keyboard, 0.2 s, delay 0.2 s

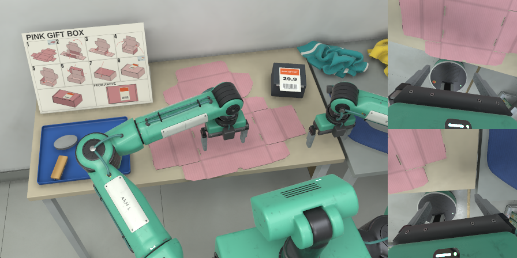R 411 1165 787, 0 100 0, 97 0 24, 110. L 77 1116 747, 0 100 0, 97 0 24, 110. Base. Camera 1286, -1 81 58, 100 1 0

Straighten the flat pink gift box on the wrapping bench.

R> a14 f5 w13 L> a12 f10 w9
